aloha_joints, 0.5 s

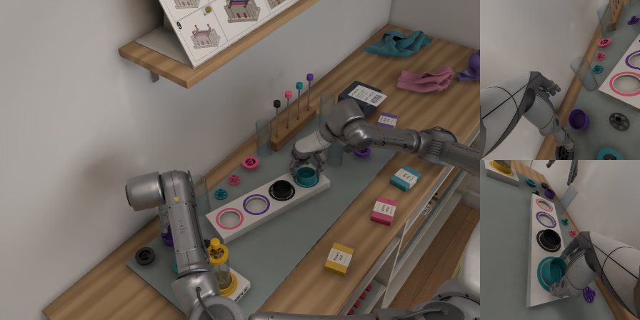R joints 43 42 -30 120 55 -85 21, 627 -150 59, 0 0 -100, 76 65 0, 35, tips 13 15 134, 16 83 136, 7 48 68, -11 46 60. L joints 73 53 -53 77 86 -65 -3, 804 255 134, 0 0 -100, -77 64 -1, 104, tips 9 10 133, 25 -112 135, 7 -113 135, -11 -113 131. Torso joints 647. Base. Camera 92 701 1084, 50 -52 -69, -76 -64 -6
[1.276, 0.929, -0.927, 1.339, 1.502, -1.127, -0.061, 1.00, 0.009, 0.010, 0.133, 0.025, -0.112, 0.135, 0.007, -0.113, 0.135, -0.011, -0.113, 0.131, 0.751, 0.739, -0.523, 2.097, 0.958, -1.492, 0.371, 0.33, 0.013, 0.015, 0.134, 0.016, 0.083, 0.136, 0.007, 0.048, 0.068, -0.011, 0.046, 0.060, 0.647, 0.000, 0.000, 0.000]

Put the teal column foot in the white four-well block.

[1.277, 0.928, -0.927, 1.336, 1.503, -1.128, -0.062, 1.00, 0.009, 0.010, 0.133, 0.025, -0.112, 0.135, 0.007, -0.113, 0.135, -0.011, -0.113, 0.131, 0.747, 0.742, -0.521, 2.089, 0.961, -1.485, 0.363, 0.19, 0.011, 0.031, 0.132, 0.018, 0.067, 0.133, 0.007, 0.048, 0.068, -0.011, 0.046, 0.060, 0.646, 0.000, 0.000, 0.000]
